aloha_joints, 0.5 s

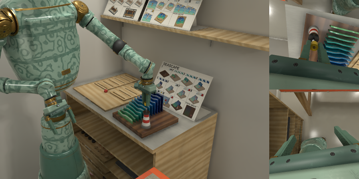R joints -30 7 -25 121 0 -76 50, 249 -142 1034, 49 -1 -87, -1 -100 0, 110. L joints 43 25 -51 68 79 -103 -48, 493 232 1068, 0 0 -100, -94 34 0, 21. Torso joints 639. Base. Camera 1094 -833 1707, -49 77 -41, 84 54 1
[0.750, 0.437, -0.885, 1.182, 1.373, -1.806, -0.837, 0.19, -0.528, 0.116, -0.442, 2.118, 0.006, -1.332, 0.871, 1.00, 0.639, 0.000, 0.000, 0.000]

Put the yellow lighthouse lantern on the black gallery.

[0.747, 0.430, -0.885, 1.160, 1.357, -1.783, -0.859, 0.00, -0.527, 0.116, -0.442, 2.118, 0.006, -1.332, 0.871, 1.00, 0.639, 0.000, 0.000, -0.001]
